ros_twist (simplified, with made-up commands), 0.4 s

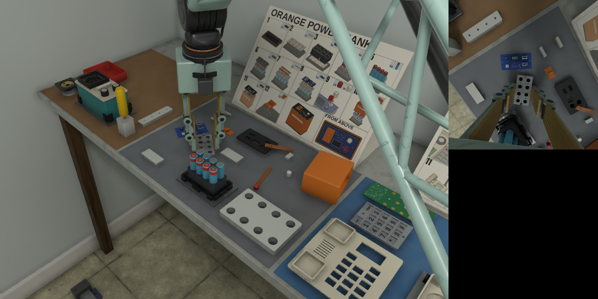R 831 -429 27, 0 0 -100, -63 -77 0, 45. Camera 261 115 643, 52 -57 -64, -73 -69 1

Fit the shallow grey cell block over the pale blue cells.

twist: {linear: {x: 0.000, y: 0.000, z: 0.017}, angular: {x: 0.00, y: 0.00, z: 0.00}}
gripper: {position: 0.034}
